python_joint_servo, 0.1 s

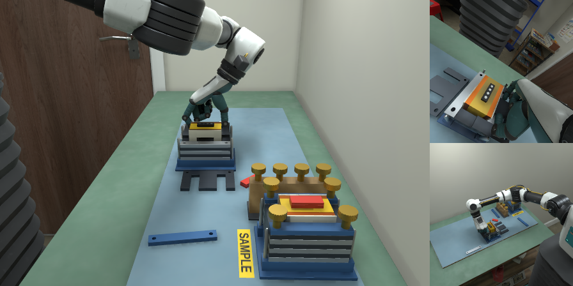R joints -3 69 78 103 -95 -101, 265 -538 70, -12 -4 -99, -2 100 -4, 20, tips 17 23 107, 17 71 108, 6 45 63, -10 43 56, -22 42 51. Torso joints 385. Base. Camera -531 -590 398, 91 4 -41, 4 -100 -1
arm.servo_j([-0.061, 1.208, 1.354, 1.793, -1.666, -1.766])
arm.gripper.move(0.020)
arm.move_thumb(0.017, 0.023, 0.107)
arm.move_index(0.017, 0.071, 0.108)
arm.move_middle(0.006, 0.045, 0.063)
arm.move_ring(-0.010, 0.043, 0.056)
arm.move_little(-0.022, 0.042, 0.051)
torso.move(0.385)
base.move(0.000, 0.000, 0.000)

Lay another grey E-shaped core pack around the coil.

arm.servo_j([-0.104, 1.239, 1.372, 1.832, -1.632, -1.771])
arm.gripper.move(0.005)
arm.move_thumb(0.018, 0.042, 0.099)
arm.move_index(0.020, 0.054, 0.100)
arm.move_ring(-0.011, 0.043, 0.057)
